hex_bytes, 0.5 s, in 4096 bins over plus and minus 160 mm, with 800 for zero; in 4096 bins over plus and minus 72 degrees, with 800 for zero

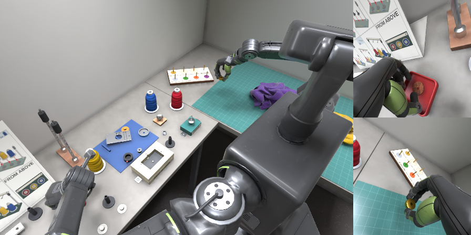R 235 642 884, 1 100 -1, -60 1 80, 17, tips 14 32 123, 23 64 125, 6 64 125, -10 43 56, -22 42 51. L -363 758 314, -1 100 -2, 99 0 -13, 16, tips 17 -24 105, 17 -68 107, 6 -43 69, -10 -40 61, -21 -39 55. Base. Camera 782, 1 73 69, 100 -2 0

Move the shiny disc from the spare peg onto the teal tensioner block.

7FE7FC7FE800800800FA68008008008008008008008008008008008008008008007F97FB6BA800800800C708058248038037E0807800800800800800800800800800800800800
